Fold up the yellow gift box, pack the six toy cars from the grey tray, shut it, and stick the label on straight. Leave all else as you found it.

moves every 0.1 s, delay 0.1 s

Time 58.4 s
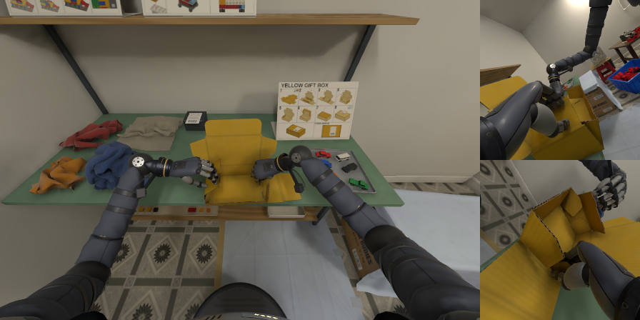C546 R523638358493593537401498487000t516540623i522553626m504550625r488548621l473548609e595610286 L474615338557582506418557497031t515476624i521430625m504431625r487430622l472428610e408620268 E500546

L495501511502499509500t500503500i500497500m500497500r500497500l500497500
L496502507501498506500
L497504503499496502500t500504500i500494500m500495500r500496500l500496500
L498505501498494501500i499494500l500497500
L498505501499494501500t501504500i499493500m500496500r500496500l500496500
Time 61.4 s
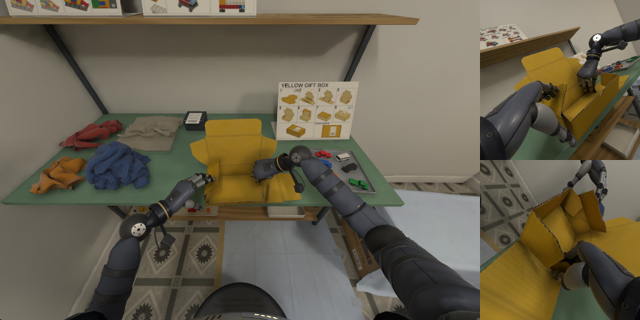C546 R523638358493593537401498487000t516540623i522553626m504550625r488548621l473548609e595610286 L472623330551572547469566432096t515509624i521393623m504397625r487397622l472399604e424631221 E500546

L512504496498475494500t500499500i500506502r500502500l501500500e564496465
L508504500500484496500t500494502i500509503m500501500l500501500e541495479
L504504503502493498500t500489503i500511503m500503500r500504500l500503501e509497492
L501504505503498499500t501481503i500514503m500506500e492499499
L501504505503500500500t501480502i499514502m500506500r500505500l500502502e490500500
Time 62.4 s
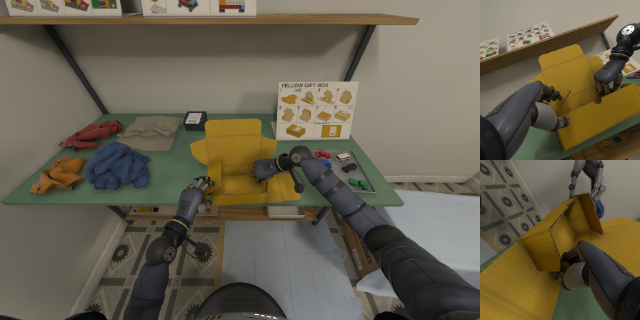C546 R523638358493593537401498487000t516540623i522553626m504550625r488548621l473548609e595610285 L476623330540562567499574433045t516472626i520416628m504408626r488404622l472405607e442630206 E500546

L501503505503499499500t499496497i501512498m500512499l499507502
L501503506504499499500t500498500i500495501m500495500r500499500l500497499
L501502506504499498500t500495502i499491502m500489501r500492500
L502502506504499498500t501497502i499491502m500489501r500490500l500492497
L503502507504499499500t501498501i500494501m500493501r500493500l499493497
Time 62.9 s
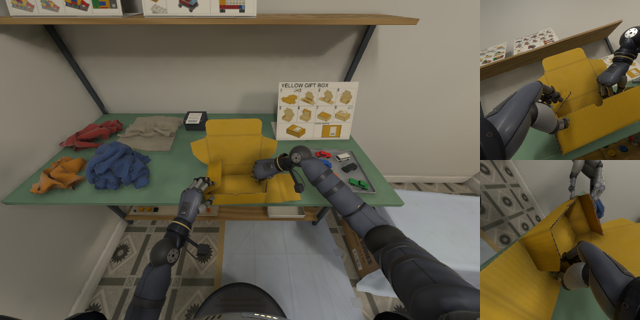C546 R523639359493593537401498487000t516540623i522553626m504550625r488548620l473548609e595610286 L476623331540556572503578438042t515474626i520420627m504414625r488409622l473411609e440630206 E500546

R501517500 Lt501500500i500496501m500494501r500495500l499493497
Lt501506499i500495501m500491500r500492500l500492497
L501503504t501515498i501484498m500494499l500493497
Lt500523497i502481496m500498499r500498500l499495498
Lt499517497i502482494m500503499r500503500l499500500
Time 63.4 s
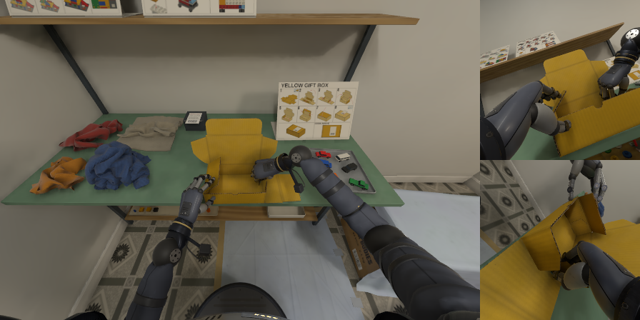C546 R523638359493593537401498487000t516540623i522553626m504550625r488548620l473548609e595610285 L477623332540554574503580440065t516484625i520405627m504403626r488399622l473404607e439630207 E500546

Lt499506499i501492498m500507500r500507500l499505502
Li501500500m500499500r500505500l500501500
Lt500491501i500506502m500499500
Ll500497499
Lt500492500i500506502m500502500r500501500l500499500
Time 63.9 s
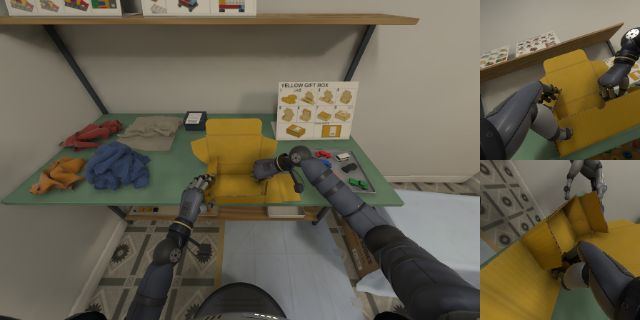C546 R523638358493593537401498487000t516540623i522553626m504550625r488548620l473548609e595610285 L477623332540554574503580440074t515490624i521397625m504405625r488405622l472404606e439630207 E500546

Li500505501r500502500l500501501
Lt500495500i500504501m500502500l500502501
Lt500495500i500504501m500502500r500502500l500502501
Lt500495500m500503500r500502500l500502501
Li500504501r500502500l500502501
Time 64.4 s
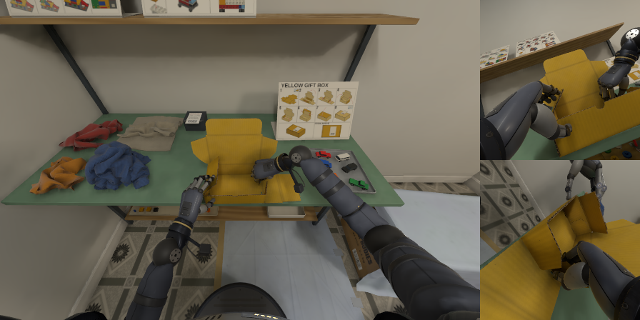C546 R523638359493593537401498487000t516540623i522553626m504550625r488548620l473548609e595610285 L477623332540554574503580440068t515487624i521400626m504408625r488407622l472406607e439630207 E500546

hold
Lt500496500i500504500m500501500r500502500e494500502
Li500504500l500501500e489500503
Lt499496500m500501500
Lt499495499m500502500r500501500l500501500e489500504
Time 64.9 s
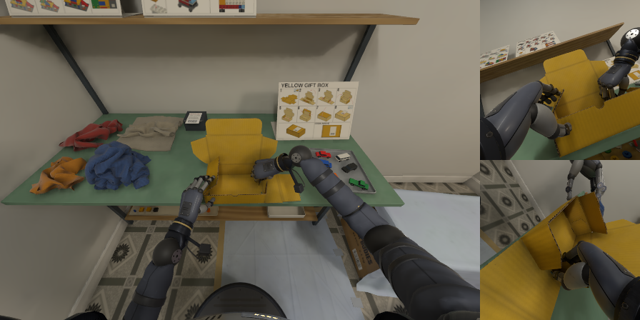C546 R523638359493593537401498487000t516540623i522553626m504550625r488548620l473548609e595610285 L477623332540554574503580440064t516485625i521402626m504410625r488410622l472408608e436630208 E500546

Li500503500r500501500
Li500504500r500502500l500501501e488499504
Lt500496500i500505501m500502500l500502501
Lr500502500e488499504
L501503505496499502500t500496500
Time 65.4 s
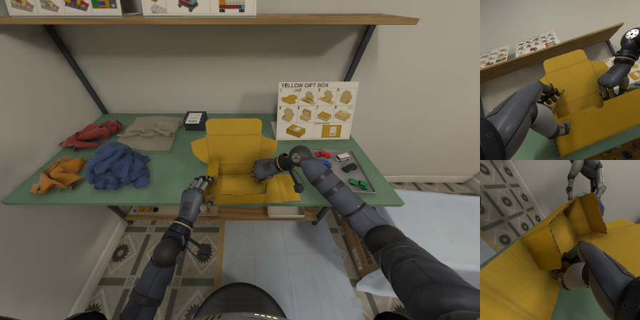C546 R523638359493593537401498487000t516540623i522553626m504550625r488548620l473548609e595610285 L477623332540554574503580440059t515482624i521404626m504413625r488412622l472410609e431629209 E500546

L502505509491498506500i501504500m500501500r500502500l500501500e495504514
L503507511486496509500t500498500i501502500l500501500e500506520
L503508511484495510500t499500500l500501500
L503510511484496510500t499501500
L503512510484496510500t499502500i499500500e500508532
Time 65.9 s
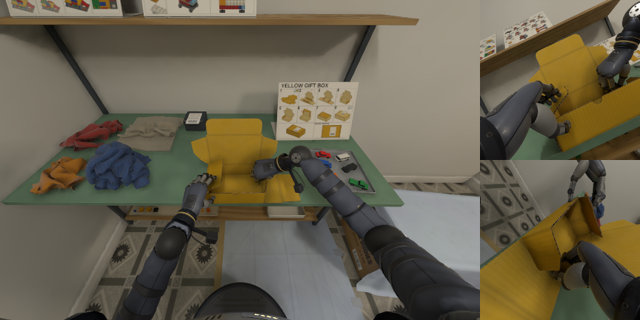C546 R523639359493593537401498487000t516540623i522553626m504550625r488548620l473548609e595610286 L477625335528572564498567426056t516481624i522407626m504413625r488414622l472412609e430632217 E500546

L503513509484496511500m500501500e496506537
L502513509483496511500t499501500m500501500e497504540
L501512507486497508500i500499499e498502533
hold
Lt500498500r499500500
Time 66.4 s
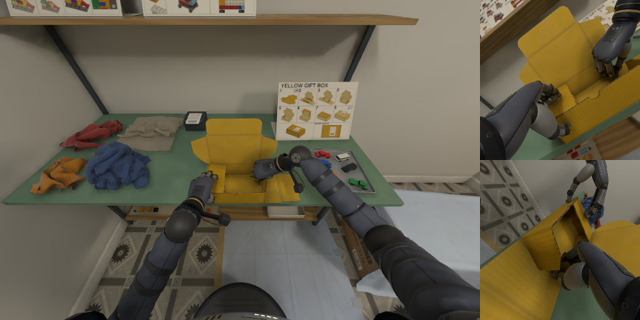C546 R523639359493593537401498487000t516540623i522553626m504550625r488548620l473548609e595610286 L477627337512588547495548412060t515485624i521407626m504412624r488413622l472412609e429634234 E500546

Lt500499500
L499512504496500500500
hold
hold
hold
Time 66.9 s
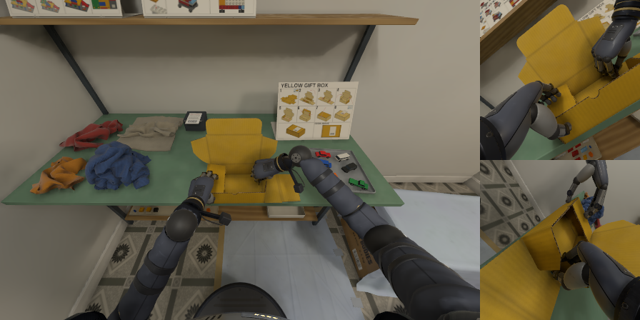C546 R523638359493593537401498487000t516540623i522553626m504550625r488548620l473548609e595610286 L477627337511588547494547412061t516484624i521406625m504412624r488412621l472412609e429634235 E500546

L498508505490503508500
L497505505484506517500
L497503505482507520500t500507500
L497502504482508520500
L495500504482512515500t500507500i500508500m499501501r500501500
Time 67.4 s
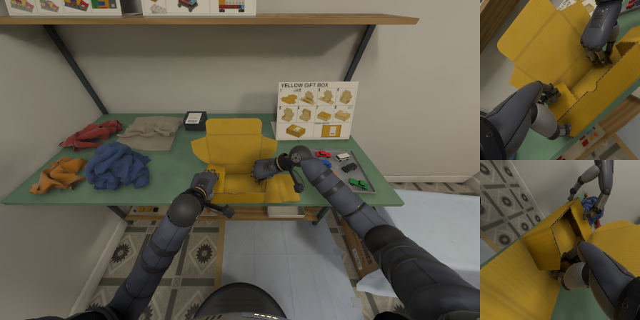C546 R523638359493593537401497487000t516540623i522553626m504550625r488548620l473548609e595610286 L476626337493595530479528406063t515487624i521406625m505413624r487413622l472412609e429633249 E500546

L493499504482516510500
L493499505482519506500m500501501
L493500505484521505500
L492501505490524501500t499500500m500502501
L490504505496526497500
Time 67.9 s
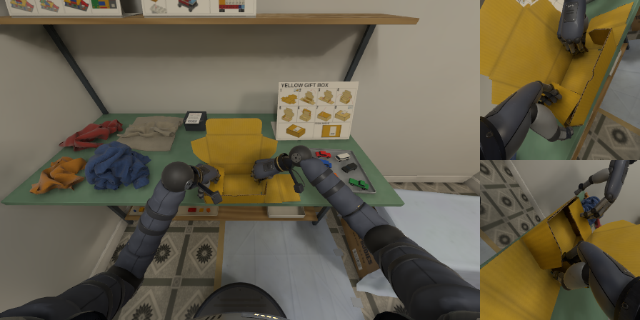C546 R523638358493593537401497487000t516540623i522553626m504550625r488548620l473548609e595610285 L472623337484598508443497418063t516492624i521414625m504414625r487414622l472412609e425626270 E500546

L490505505499526495500
L490506505499526495500t500499500i500501500r500502500l500502500
L492507507500525492500t500494500i500503500m500501500
L494508509502524490500t501489500i500506500m500503500r500504500l500504500
L495509509502524488500t501480498i500511500m500506499
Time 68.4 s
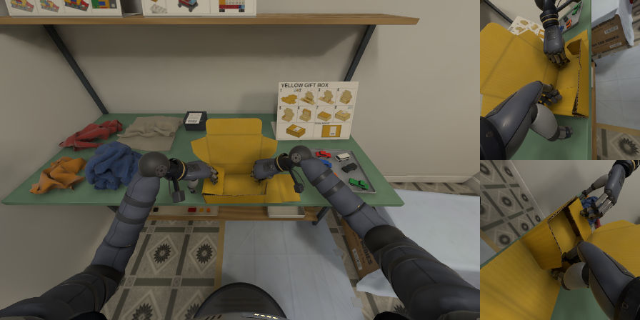C546 R523638359493593537401498487000t516540623i522553626m504550625r488548620l473548609e595610286 L469624339499599513415506448058t515489624i521416625m504416625r487415622l472414609e416624269 E500546

L496508510501524487500t501480497i500512499m500507499r500505500l500504500
L497507511501523487500t501480496i500513499m500509500e500497507
L498507511501522488500t499508501i500501500m500502501r500504500l500503500
L499507511500521489500t499514503m500502501r500504500l500503500
L500507511499519490500m500500501
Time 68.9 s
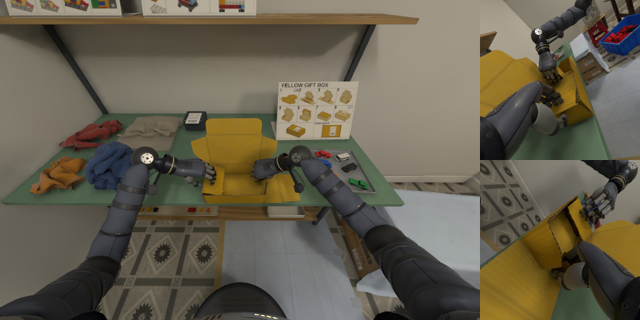C546 R523638359493593537401498487000t516540623i522553626m504550625r488548620l473548609e595610286 L468626343526596511405527487032t516472623i521426625m504424625r487421622l472419609e413621271 E500546

L501505508499512493500i500498501
L501504504
hold
Li500501500
L501504503t500499500i500502500r500503500l500504500
L505506506499500501500t500494499i500504499m500502499r500506500l500507500
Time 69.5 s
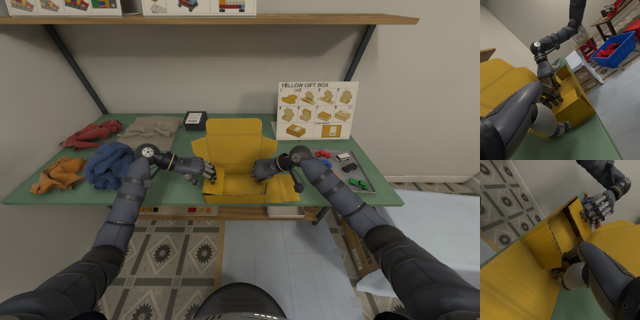C546 R523638359493593537401498487000t516540623i522553626m504550625r488548620l473548609e595610286 L468626345535594506406535501044t515482625i521423626m504424625r487424622l472421609e415619276 E500546

L508508511499500502500t500491499i500505499l500506500
L509511514500500506500
L507513515500499511500t500495499i500504499m500502500r500502500l500502500
L503513511500499514500m500502500r500502500
L500511506500499514500i500504500m500502500
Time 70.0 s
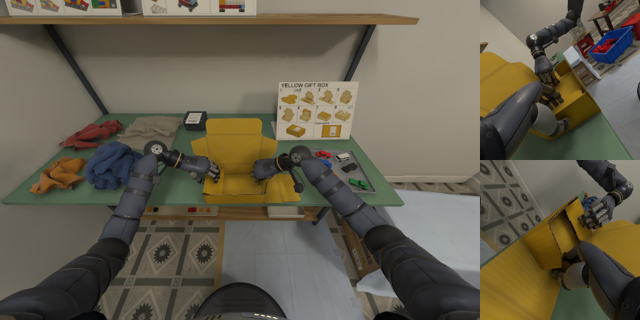C546 R523638359493593537401498487000t516540623i522553626m504550625r488548620l473548609e595610286 L471630349526596506404526500034t516475624i521426625m504426625r487430622l472428609e417618280 E500546

L499510504500499511500l500501500
L499509503500499508500t500498500m500501500l500501500
L498508502500500506500t500497500i500503500m500502500r500501500l500502500
L498507501499500505500
L498507501499500504500t500498500i500503500m500502500l500502500
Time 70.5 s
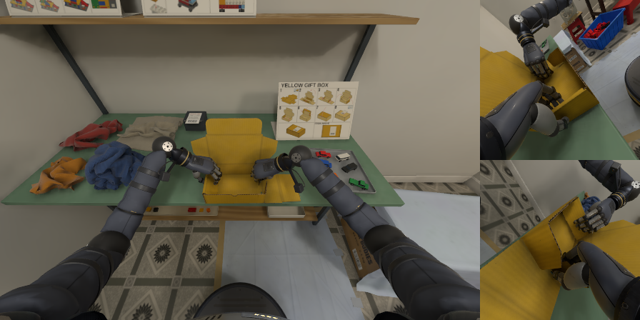C546 R523638359493593537401498487000t516540623i522553626m504550625r488548620l473548609e595610286 L470633351508599506400508499029t516472623i521429625m504428625r487431622l472430609e416615283 E500546

L497506501500500504500t500498500i500504500l500502500
L497504502500500504500t500498500m500502501
L498503502499500503500t500497499i500504499m500502500r500501500l500502500
L499501502499500502500t500496499i499505499m500503500l500502500
L499500502500500502500t500495499i499506499m500503499
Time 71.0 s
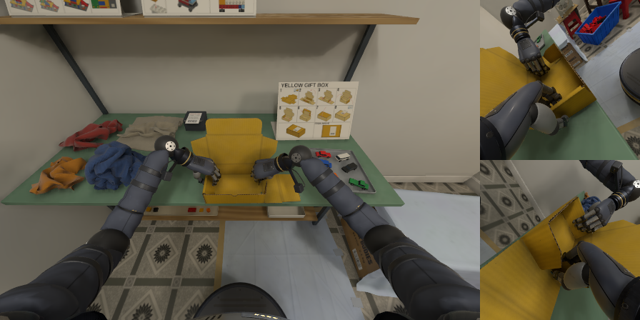C546 R523638358493593537401498487000t516540623i522553626m504550625r488548620l473548609e595610285 L469634350501600505400501499023t516468623i521431625m504431625r487432622l472433609e416614285 E500546

Lt500495499i499506499m500503499r500501500
Lt500495499i500507499m500504499r500502500l500501500
Lt500494498i500508498l500502500
L499501502t501493498i500509498m500505499
L498501502t501492498i500510498r500502499
L497498501t501491498m500505499r500503499
L495496501t501489496i499511497m500506498
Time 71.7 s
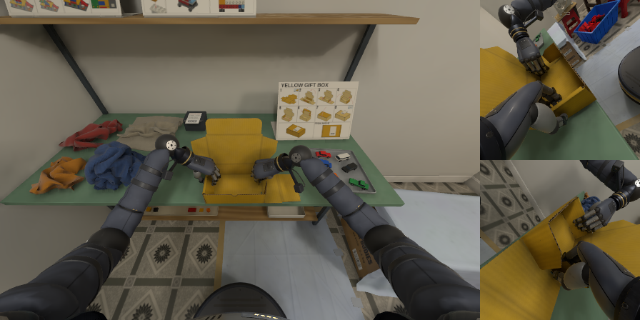C546 R523638358493593537401497487000t516540623i522553626m504550625r488548620l473548609e595610285 L469633350500600506400500499018t516465622i521432625m504432625r487433622l472436609e416614285 E500546

Lt501488496i499513496m500507498l500501500
Lt501488496i499515496m500509498r501503499
L496503502t501487496
L496505502t501486495i500516496m501509497
L497505502t501485494i500516495
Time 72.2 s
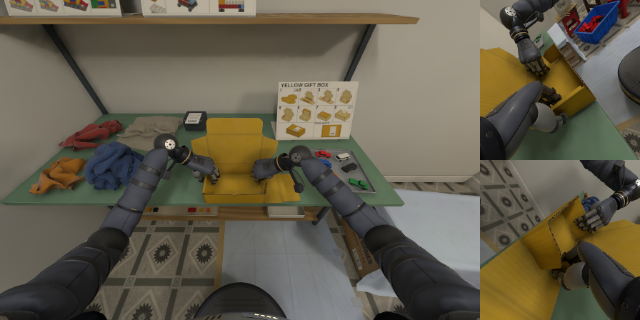C546 R523638358493593537401497487000t516541623i522553626m504550625r488548620l473548609e595610285 L469632350500600506400500499017t516464623i521432626m504432626r487433621l472437609e415614285 E500546

L497503502t502484493i500517495m501510496
Lt502483493
Lt502482492i499517494
L496502502499499499500t502481492i499518494
L495501502499499494500t502480491m500510496
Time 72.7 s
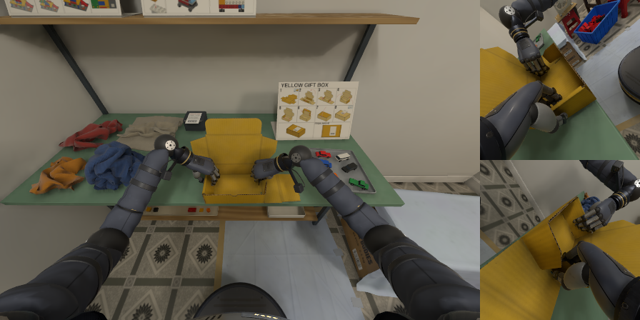C546 R523638358493593537401497487000t516541623i522553626m504550625r488548620l473548609e595610285 L469633350500600506400500499016t516464623i522432626m504432626r488434621l472437609e415614285 E500546

L494501502500499489500
L493500502500500487500t502478491i499520494m500511496r500504499l501502499
L493500501500500487500t502478490i499520493m500512496l501503499
L495500502500499491500
Lt503479490i499519493m500510496r500504499
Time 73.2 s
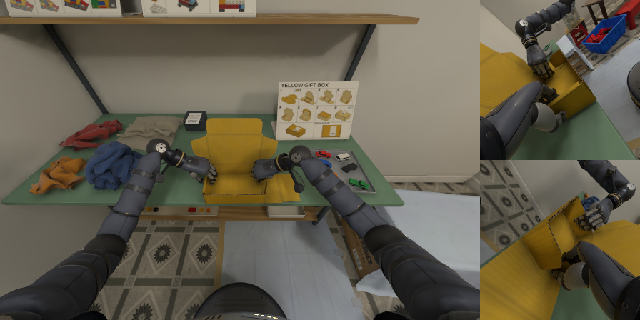C546 R523638358493593537401497487000t516540623i522553626m504550625r488548620l473548609e595610285 L467633350519598506402519499004t516457621i522439624m504438624r488436621l472436609e414617280 E500546

L499500502
Lt503479489i498517493l501505499
R502517500
Lt503478489i498518493m501509497
L499500502500500501500
L500501503500500506500
L501502503500499512500
